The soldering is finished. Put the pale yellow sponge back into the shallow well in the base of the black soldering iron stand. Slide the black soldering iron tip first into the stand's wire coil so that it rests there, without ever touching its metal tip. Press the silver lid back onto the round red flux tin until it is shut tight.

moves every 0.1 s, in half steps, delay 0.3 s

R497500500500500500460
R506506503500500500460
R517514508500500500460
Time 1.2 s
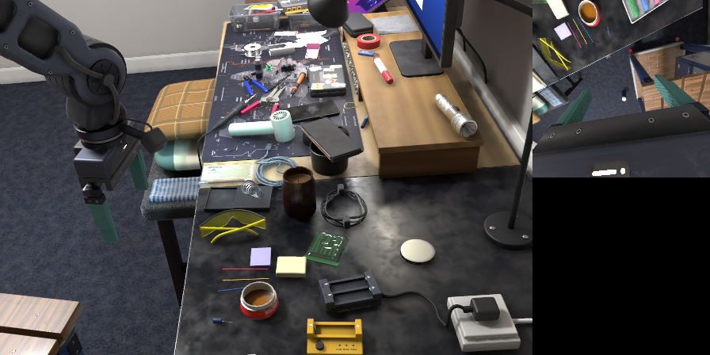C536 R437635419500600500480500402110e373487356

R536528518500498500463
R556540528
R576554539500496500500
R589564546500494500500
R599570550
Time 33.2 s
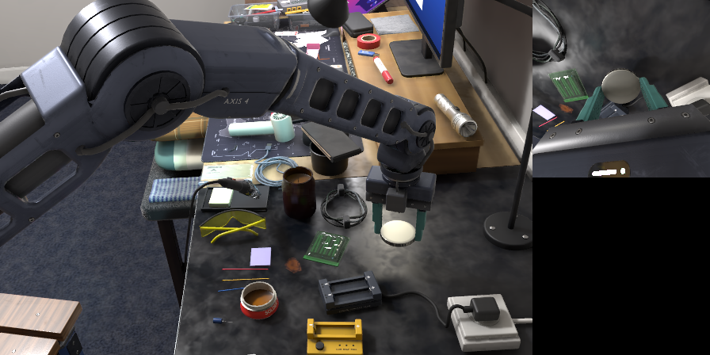C536 R540683450501600500593499463063e458555382

R369488455
R370486456
R376486459
R392486463
R410488470
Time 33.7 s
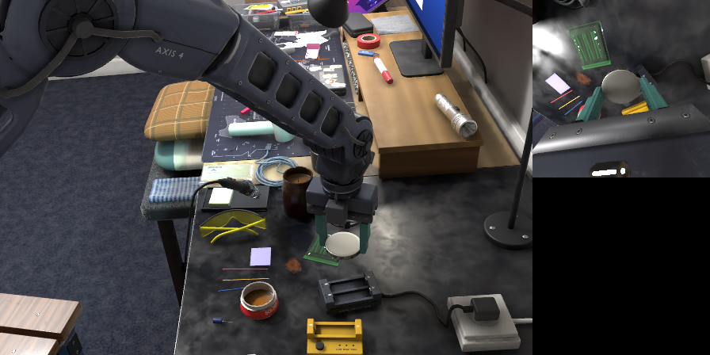C536 R514680440501600500593499463063e446535377

R436492477
R454494484
R470496491
R479498493
R487498496
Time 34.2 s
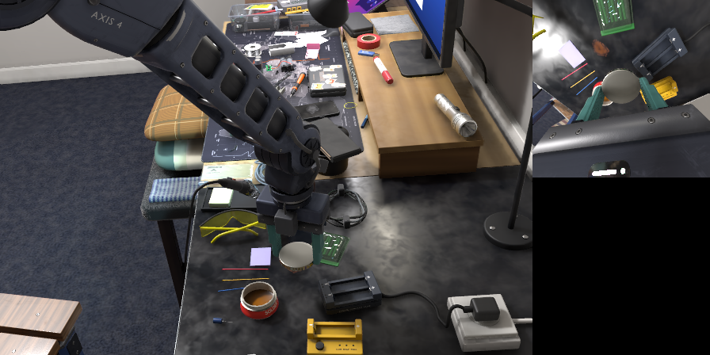C536 R497678434501600500593500463063e438525374

hold
hold
hold
hold
hold
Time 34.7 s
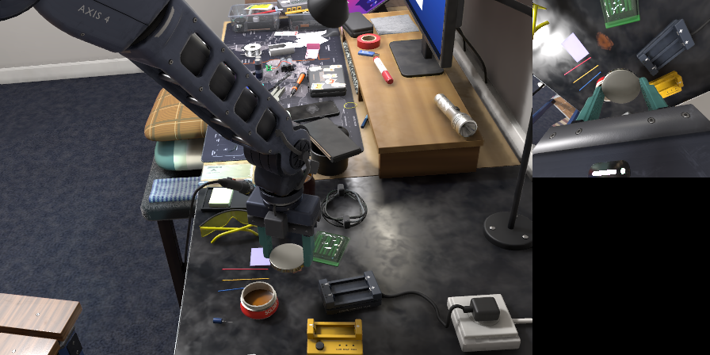C536 R495678433500600500593500463063e436523374

hold
R486508498496500502500
R473516494493500504500
R450528488486500506500
R436538483482500507500
R430548483479500508500
R437554484482500507500
R456550485
R476542491494500503500
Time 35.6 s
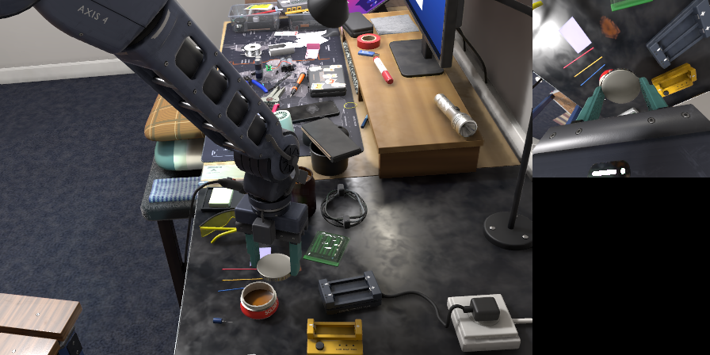C536 R486683431496600491593500463063e435525379

R489530495
R496522496
R496514493
R493508490503500497500
R494504489508500497500
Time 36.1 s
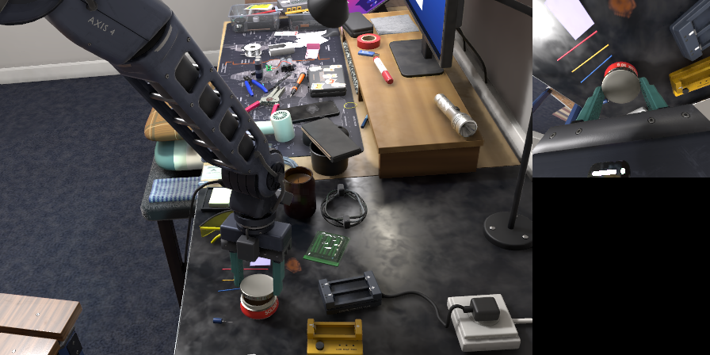C536 R481691429494599486593500463063e436529384

R494504492514500494500
R497506494518500493500
R497506497520500491500
R497506497515500493500
R497506497513500495500
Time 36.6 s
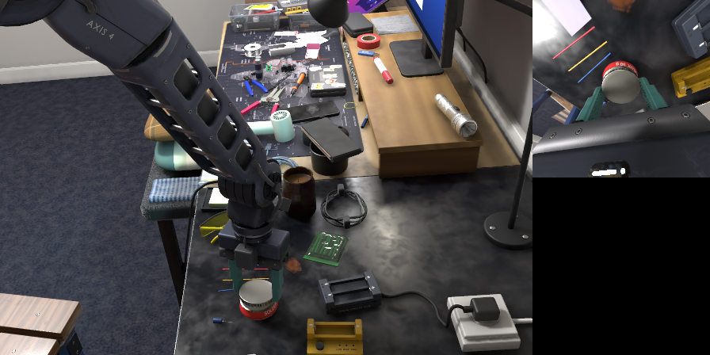C536 R480693428496600492593500463063e437528382

R497506500
R497506500
hold
R499504499
hold
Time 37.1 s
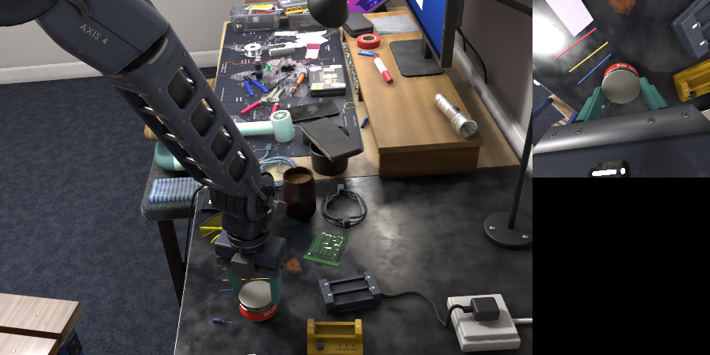C536 R480694428500600500593500463063e437526379

hold
R499512499
R499520499
R499528499
R497532497
R497534497
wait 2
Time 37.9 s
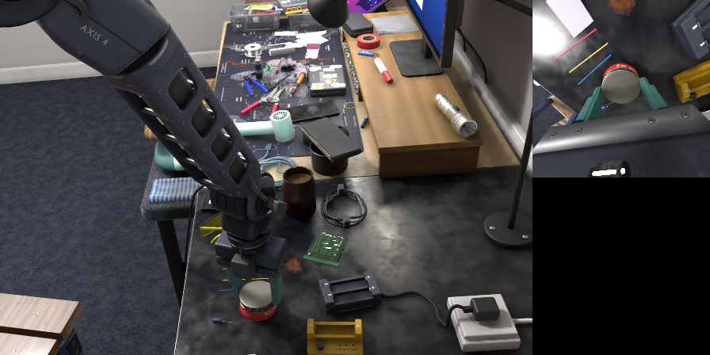C536 R480694428500600500593500463063e437527379

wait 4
R497518497
R497506497
R497498497
R497490497
hold
R499490499
hold
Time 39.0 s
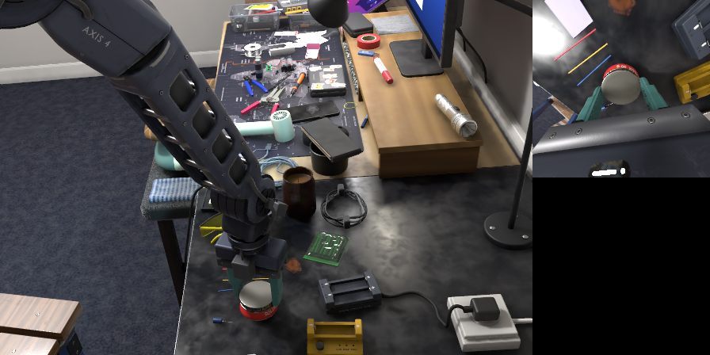C536 R480695428500600500593500463062e438527379

hold
hold
R497504500
R497508500
R497510500
R499508499500500500516
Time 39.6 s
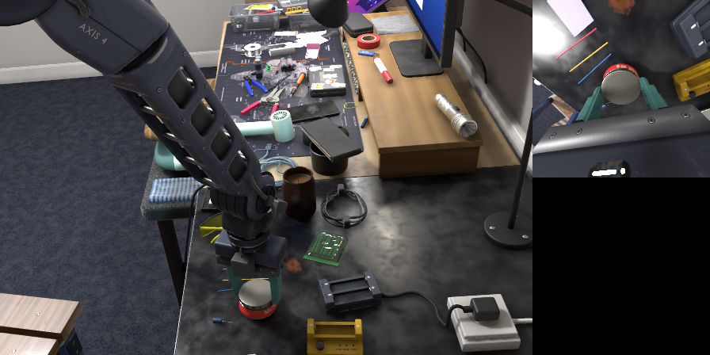C536 R480693428500600500593500463062e437526378

hold
hold
hold
hold
hold
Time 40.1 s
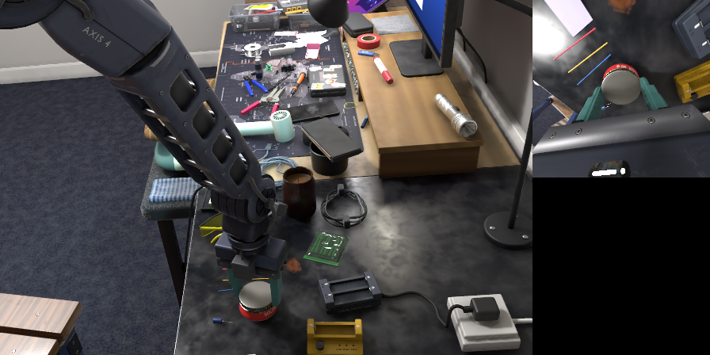C536 R480695428499600500593501463073e438527379

R497498500
R497488500
R497470500
R499446499
R499424499
R499414499
R497412500
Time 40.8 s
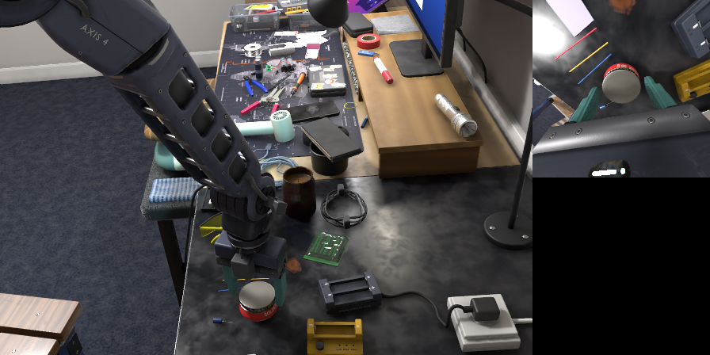C536 R480692428499600500593501463078e436525377

R497430500
R497448500
R497472500
hold
R499496499
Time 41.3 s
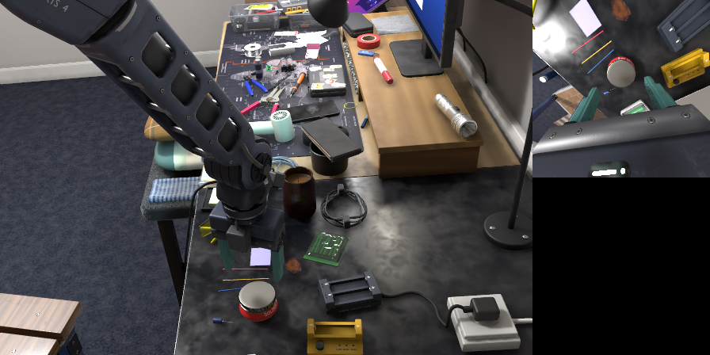C536 R480676428500600500593500463078e429516370

hold
hold
hold
hold
hold
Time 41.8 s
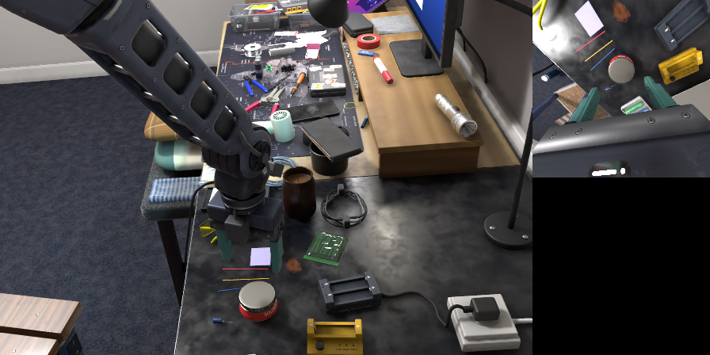C536 R480673428499600500593501463078e428515370

hold
hold
hold
hold
hold
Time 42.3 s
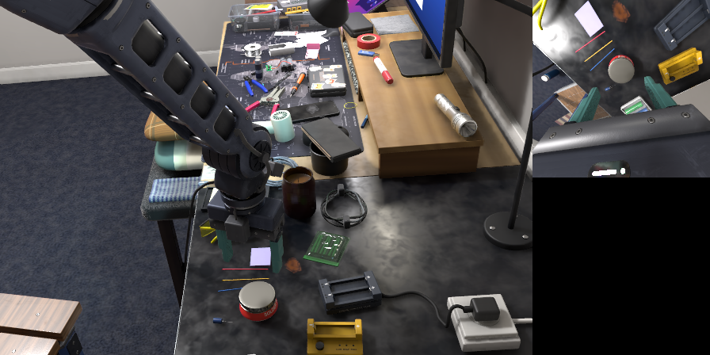C536 R480673428499600500593501463078e428515370

done
